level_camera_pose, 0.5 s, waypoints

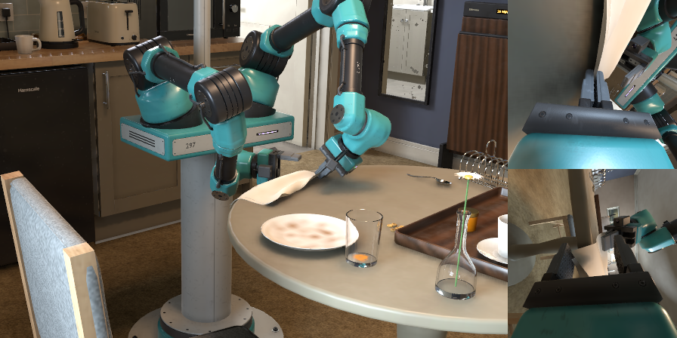R 126 555 1874, 95 0 -32, 1 -100 1, 65. L 194 533 1796, -55 74 39, -61 -67 42, 2. Camera 554, 1 28 96, 100 -2 0
R532639719595500468501400501065 L549633699445574539439433542002

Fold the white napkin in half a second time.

R530638720595500469500400501041 L549633699445574539439432542000
